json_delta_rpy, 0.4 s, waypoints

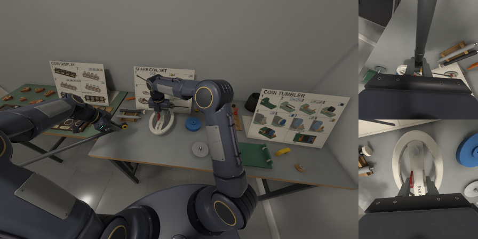R 558 -23 111, 0 0 -100, -42 -91 0, 39. L 489 212 147, 14 -39 -91, 93 36 -1, 17. Base. Camera 49 -17 650, 64 -15 -76, -23 -97 0

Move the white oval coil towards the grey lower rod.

{"right": {"position": {"x": -18.0, "y": 0.2, "z": -8.0}, "rotation": {"roll": 0.0, "pitch": 0.0, "yaw": -28.2}, "grip": 0.27}, "left": {"position": {"x": 0.1, "y": 0.3, "z": 0.1}, "rotation": {"roll": 0.2, "pitch": 0.1, "yaw": 0.0}, "grip": 0.00}, "base": {"forward": 0.1, "left": -0.1, "turn_left": 0.0}}
